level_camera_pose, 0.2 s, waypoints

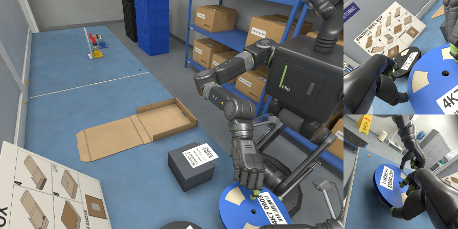R 227 501 303, 0 94 -34, 1 -34 -94, 36, tips 15 11 124, 15 79 125, 6 44 75, -10 40 66, -21 39 60. L 192 502 147, -34 94 -1, 94 34 0, 33, tips 13 -14 124, 15 -79 126, 6 -44 74, -10 -40 66, -22 -39 60. Base. Camera 1386, 1 62 78, 100 -2 0
R557625326500594466501466406036t500500500i500500500m500500500r500500500l500500500 L548625287466594499594534500033t500500500i500500500m500500500r500500500l500500500 B500500500

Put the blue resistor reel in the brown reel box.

R556615327500594466500466406021t501506500i500501500m501500500l500499500 L547616289466594500594534500032t505499500m500501500r501500500
